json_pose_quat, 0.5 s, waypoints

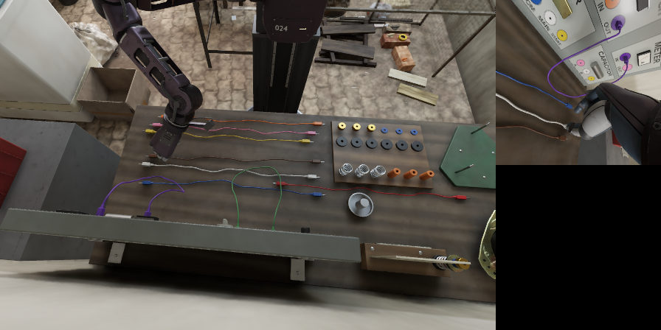R 488 -339 114, -14 -37 -92, 94 -35 -1, 10, tips 12 23 104, 13 56 105, 5 36 62, -8 34 55, -18 33 50. Base. Camera 750 -63 739, -36 -6 -93, -9 100 -3
{"arm": {"position": [0.488, -0.339, 0.114], "rotation": [0.112, 0.803, 0.561, -0.166], "gripper": 0.010, "thumb": [0.012, 0.023, 0.104], "index": [0.013, 0.056, 0.105], "middle": [0.005, 0.036, 0.062], "ring": [-0.008, 0.034, 0.055], "little": [-0.018, 0.033, 0.050]}, "base": [0.000, 0.000, 0.000]}

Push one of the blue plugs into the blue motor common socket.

{"arm": {"position": [0.499, -0.412, 0.060], "rotation": [0.254, 0.662, 0.658, -0.253], "thumb": [0.013, 0.023, 0.104], "index": [0.013, 0.057, 0.105]}}
